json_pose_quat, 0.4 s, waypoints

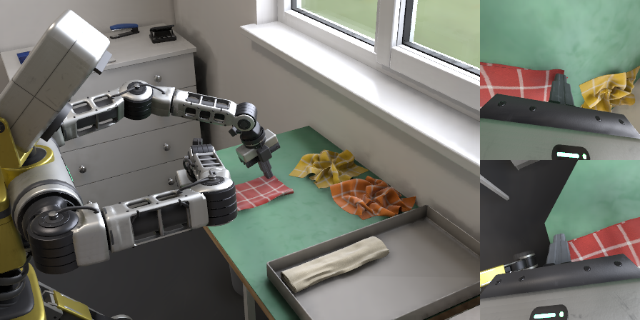R 440 165 17, 6 55 -83, 99 -10 0, 0. L 661 154 17, 31 1 -95, 95 4 31, 0. Base. Camera 20 -1078 875, 35 79 -50, 90 -44 -5
{"right": {"position": [0.440, 0.165, 0.017], "rotation": [0.192, -0.711, -0.642, -0.214], "gripper": 0.000}, "left": {"position": [0.661, 0.154, 0.017], "rotation": [0.109, 0.685, 0.712, 0.114], "gripper": 0.000}, "base": [0.000, 0.000, 0.000]}

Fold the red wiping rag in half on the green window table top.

{"right": {"position": [0.440, 0.165, 0.014], "rotation": [0.191, -0.711, -0.643, -0.211]}, "left": {"position": [0.665, 0.155, 0.017], "rotation": [0.109, 0.684, 0.712, 0.114]}}
